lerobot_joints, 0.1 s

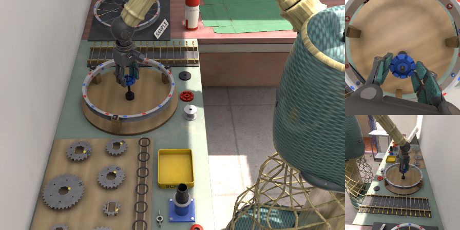R joints 132 14 17 101 -36 -39 65, 763 -190 125, 1 0 -100, 56 83 1, 57. Torso joints 787. Base. Camera 375 949 1130, 12 -69 -72, -98 -18 0
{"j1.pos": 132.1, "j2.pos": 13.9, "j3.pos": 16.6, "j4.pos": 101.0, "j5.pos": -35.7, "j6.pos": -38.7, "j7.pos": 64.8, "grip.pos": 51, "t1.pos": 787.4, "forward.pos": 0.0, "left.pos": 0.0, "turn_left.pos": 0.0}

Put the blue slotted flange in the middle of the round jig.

{"j1.pos": 131.8, "j2.pos": 13.9, "j3.pos": 16.5, "j4.pos": 100.9, "j5.pos": -35.7, "j6.pos": -38.4, "j7.pos": 64.8, "grip.pos": 46, "t1.pos": 787.3, "forward.pos": 0.0, "left.pos": 0.0, "turn_left.pos": 0.0}
